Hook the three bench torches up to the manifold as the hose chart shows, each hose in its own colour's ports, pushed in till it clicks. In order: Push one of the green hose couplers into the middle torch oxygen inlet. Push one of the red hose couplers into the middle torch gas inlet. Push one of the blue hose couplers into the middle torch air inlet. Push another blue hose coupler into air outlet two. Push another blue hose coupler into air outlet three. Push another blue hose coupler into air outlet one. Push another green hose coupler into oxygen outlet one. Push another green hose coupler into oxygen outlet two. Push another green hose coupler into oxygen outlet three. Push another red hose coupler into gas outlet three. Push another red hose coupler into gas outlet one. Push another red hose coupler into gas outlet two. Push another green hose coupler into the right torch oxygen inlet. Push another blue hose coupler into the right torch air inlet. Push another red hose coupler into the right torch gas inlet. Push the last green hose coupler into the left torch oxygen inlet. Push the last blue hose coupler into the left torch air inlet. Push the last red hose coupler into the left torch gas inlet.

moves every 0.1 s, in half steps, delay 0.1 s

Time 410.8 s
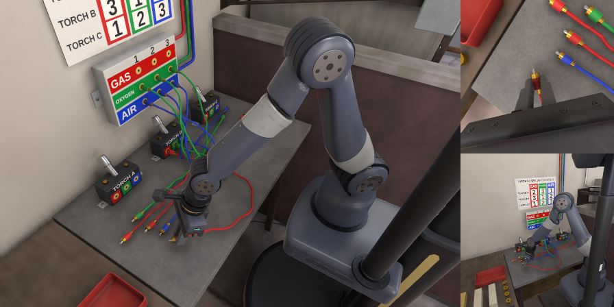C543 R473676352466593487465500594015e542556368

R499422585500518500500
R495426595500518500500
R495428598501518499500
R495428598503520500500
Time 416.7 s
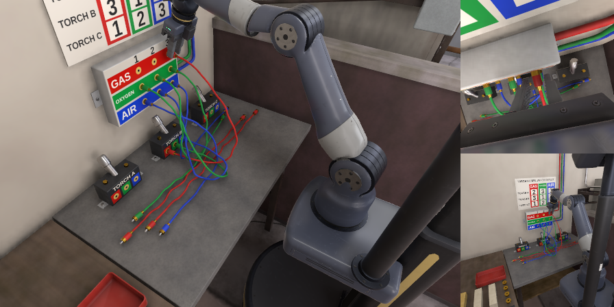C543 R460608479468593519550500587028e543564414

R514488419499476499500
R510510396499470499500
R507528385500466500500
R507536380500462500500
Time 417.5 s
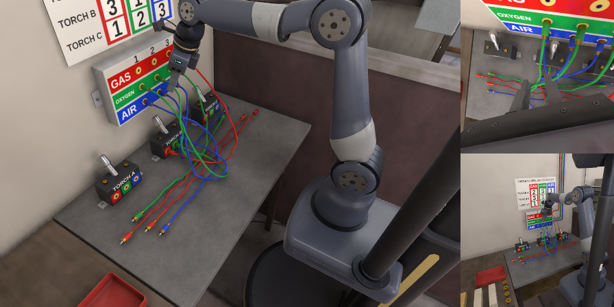C543 R464616434463593502505500600028e558550394

R489552387500460500500
R482556392500462500500
R479560394500462500500
R472566402497462500500
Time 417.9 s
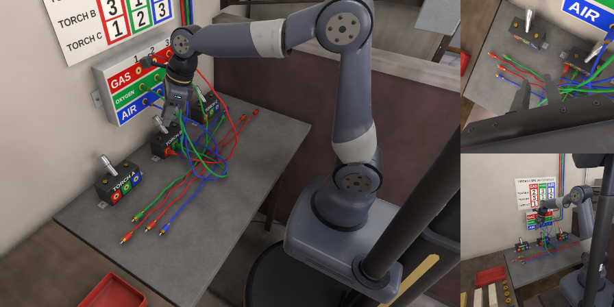C543 R460630407465593491472499596028e556549387

R467570405497462500500
R461574410500464500500
R458576413500464500500
R457576415499464499500
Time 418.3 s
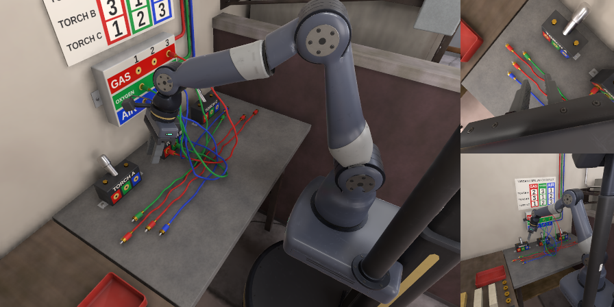C543 R451647386470593481446500584028e543555384

R456576419499464501500
R456576419499464501500
R458576422500466500500
R464570430500470500500
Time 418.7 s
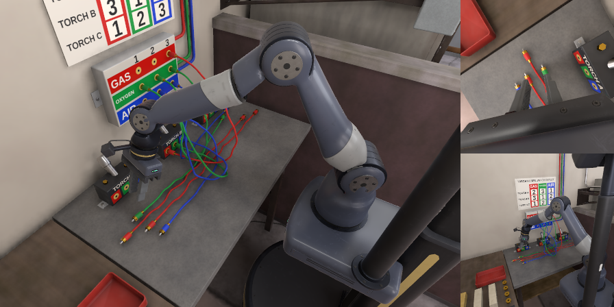C543 R441664368477594474425500567028e528566380

R473562441499472501500
R483546457499478501500
R494532472499484501500
R500516486
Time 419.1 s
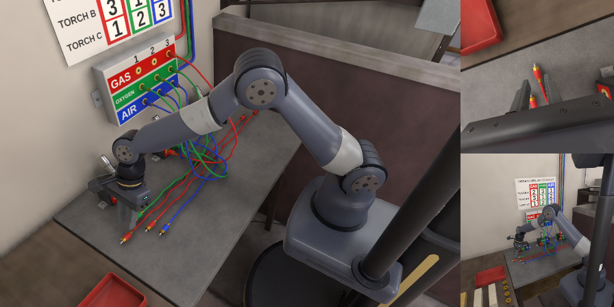C543 R437675358482593470415500552028e519575376

hold
hold
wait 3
R502496504
hold
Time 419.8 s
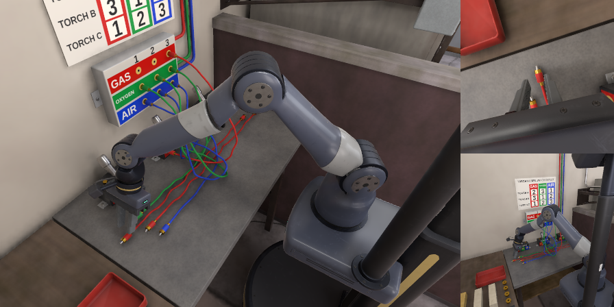C543 R437676357482593469415500552028e519575376

R501498501
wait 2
R500518497
R497540492
R498546490
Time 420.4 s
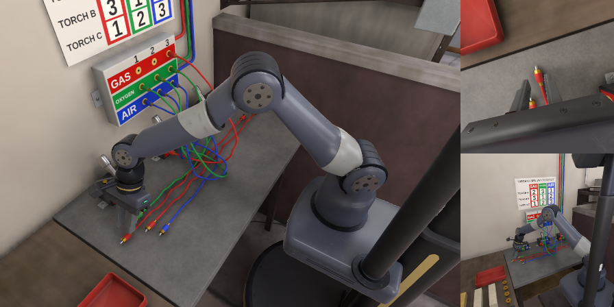C543 R436679357481593469415500552028e516578375

R501534496500500500494
R503522500
R501510501
hold
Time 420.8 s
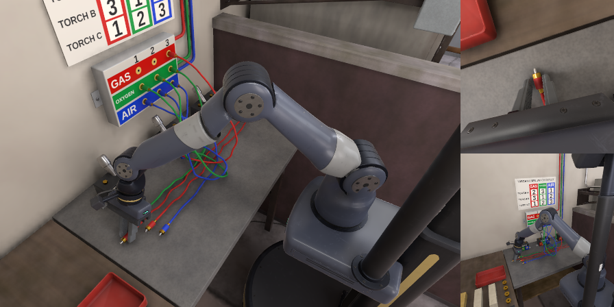C543 R436686356482593469415500552022e514581375

R503498500
R503498500500500500478
hold
hold
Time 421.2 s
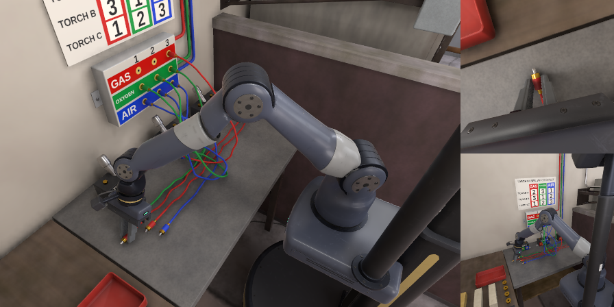C543 R436686356482593469415501552015e514581375

hold
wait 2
R504474504501504501500
R504448510501512501500
R505420524499524501500
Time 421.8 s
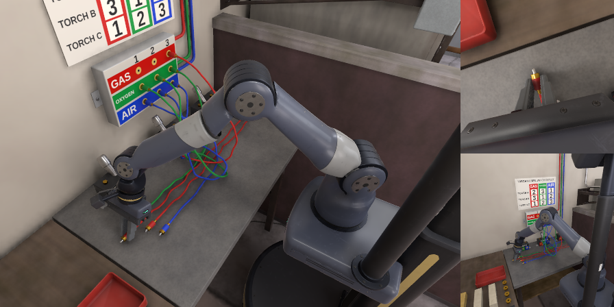C543 R436683356481593470416500554015e515579375

R504408540500534500500
R500398558500546500500
R499396571500556500500
R498394578500560500500
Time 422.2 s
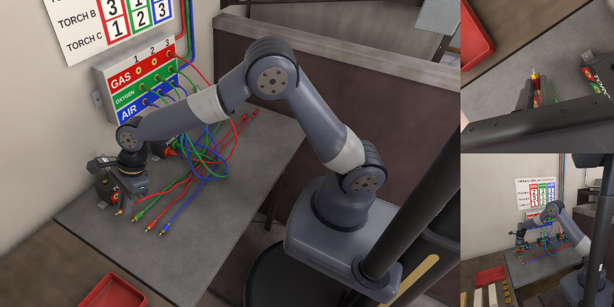C543 R436659369471593478440500580015e528566379

R498396578501558499500
R501396581501558499500
R505402585500556500500
R509408592501552501500
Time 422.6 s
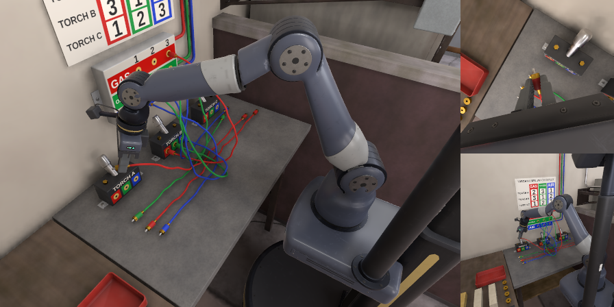C543 R436637387465593493481500598015e537559382

R515416597501548501500
R521422603500544500500
R525428604500538500500
R528432607501536501500
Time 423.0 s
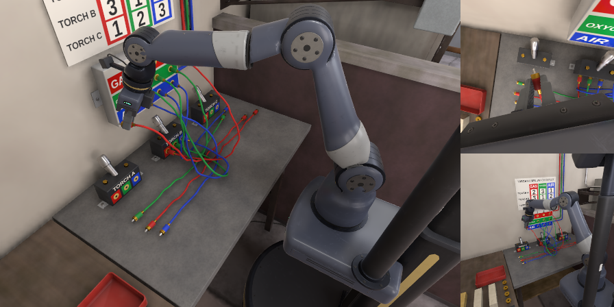C543 R439622406464593503511501599015e541556386

R531436610501534501500
R534440610501532501500
R531444610501530501500
R522470598501528501500
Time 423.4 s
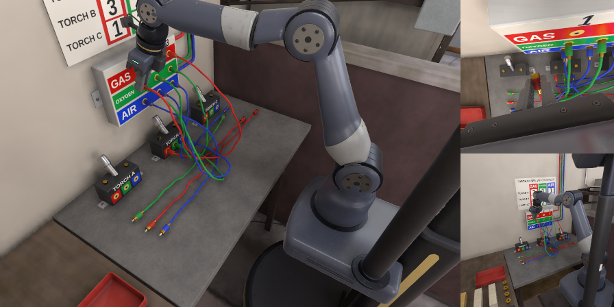C543 R446606433465593514538500593015e545556394

R511498587500524500500
R500518561500516500500
R495528531503508500500
R495520511503504500500
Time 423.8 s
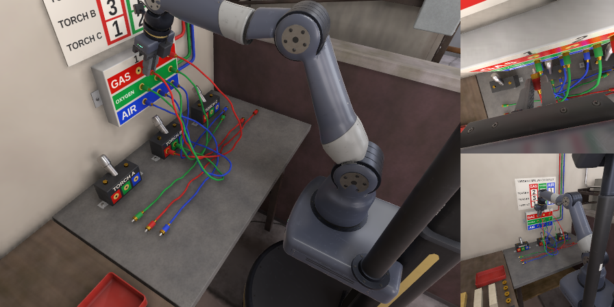C543 R446608446467593518549501587015e542559399

R499506501
hold
hold
hold
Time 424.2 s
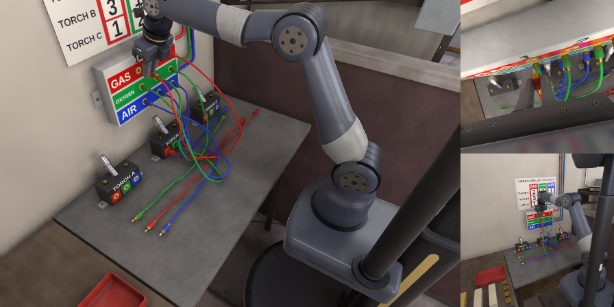C543 R446610447468593519550500586015e541559399

hold
R504498498
hold
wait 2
R493500504
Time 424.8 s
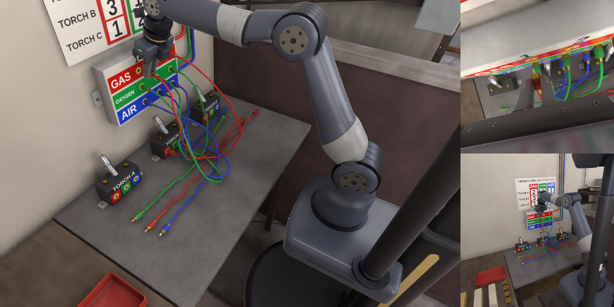C543 R446610447468593519550500586015e541559399

R486500509499500499500
R485500510
R488500510
R489498509
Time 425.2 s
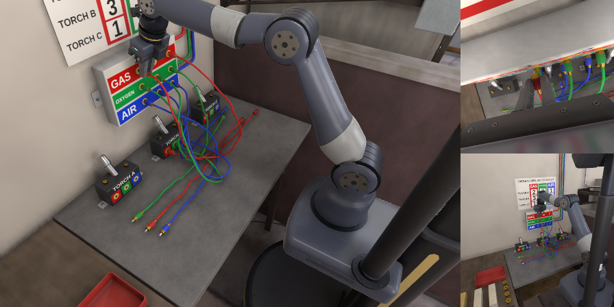C543 R443611449469593519550500586015e537563401

R486498509
R482500510
R482500510
R482500510
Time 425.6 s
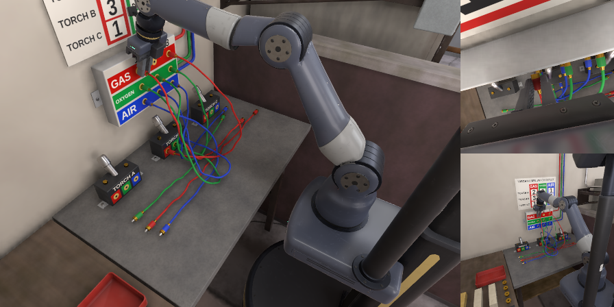C543 R441610450470594518551500586015e534565403

hold
R493500504
R499500501
R501500499
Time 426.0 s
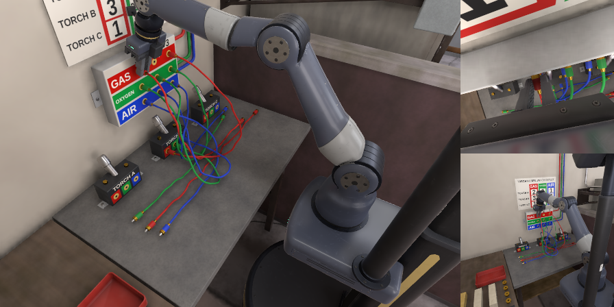C543 R441610450469593518551500586015e533566403

R506500497
hold
hold
R506500497499500499513
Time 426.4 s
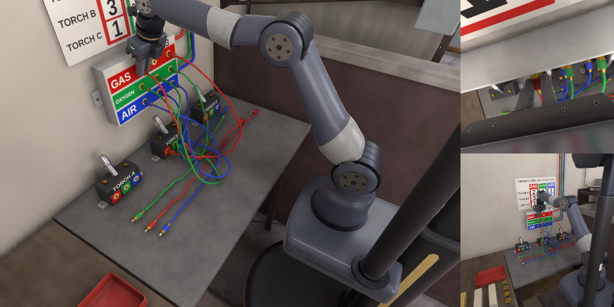C543 R441611450468593519551500586015e535564402

hold
hold
hold
R503494500
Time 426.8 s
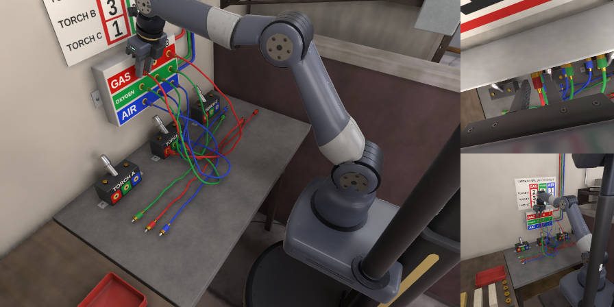C543 R441611450468593519551500586028e535564402

R508476497
R521456495500502500500
R547452512501514501500
R574462532500530500500
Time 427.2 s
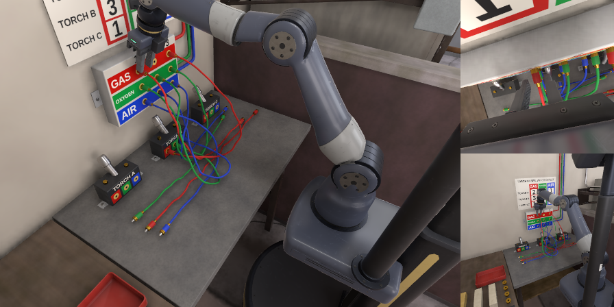C543 R446604450469593520554500584028e539561401

R595476551500542500500
R606488565500548500500
R611494569500552500500
R611496567499552499500
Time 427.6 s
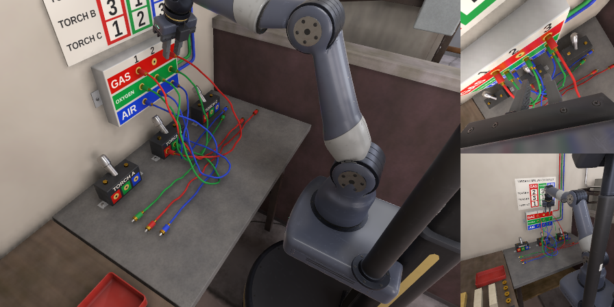C543 R468600464478593529580500560028e551554401

R611498567499552499500
R611506569501552499500
R606522565501550499500
R602538561501548499500
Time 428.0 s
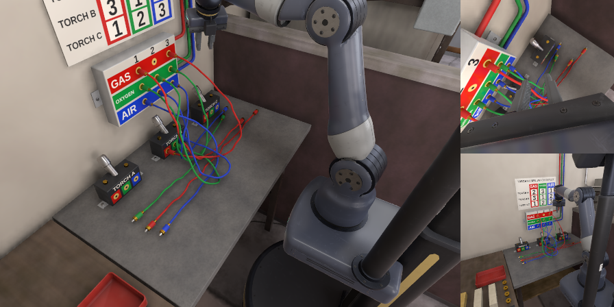C543 R491603479491593535597501524028e560551402

R593558556500544500500
R585574550500540500500
R575588546500536497500
R563596538499532499500
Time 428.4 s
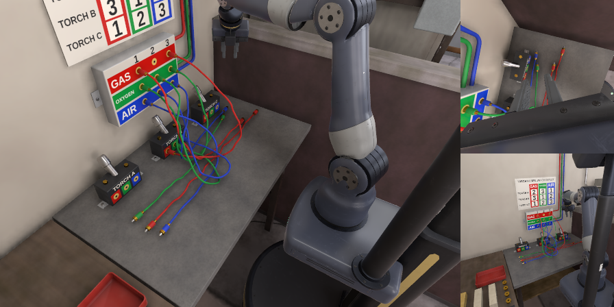C543 R510619491502593536600500493028e562552406

R556604531500526500500
R550608526500522500500
R546610524500520500500
R543612524501520499500
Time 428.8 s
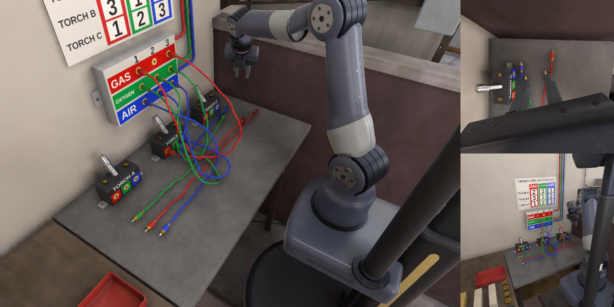C543 R520640497508594534597500477028e562554412

R543610524501520499500
R542608523500520500500
R542596523501520501500
R539580520501520501500
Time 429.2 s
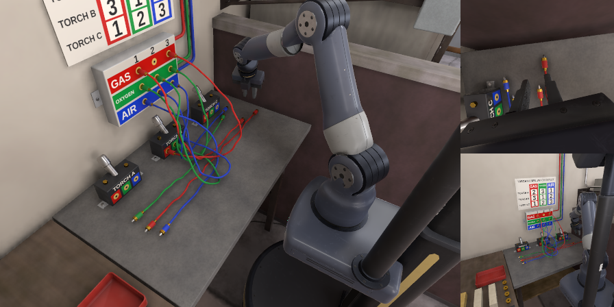C543 R530666503514593533592500460028e557563426

R532558516500518500500
R523538514500514500500
R513516507
R504504501
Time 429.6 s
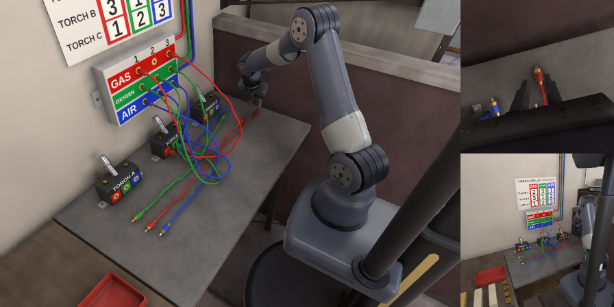C543 R535676507518593531587500451028e557568431

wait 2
R501498499
R503502500500502500500
R504520504500504500500
R504538507500504500500
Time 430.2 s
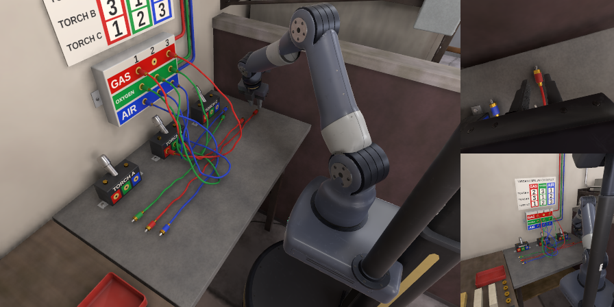C543 R535677507518593531587500450028e556569433

R504540504500504500500
R504534501500502500494
R503524500
R501510499
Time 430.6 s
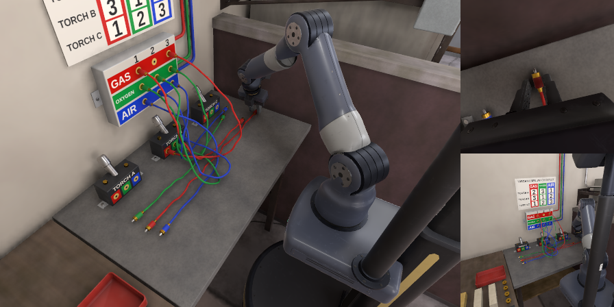C543 R536685508519593530586500448022e554573436

R501502499
hold
R500498500500500500478
hold
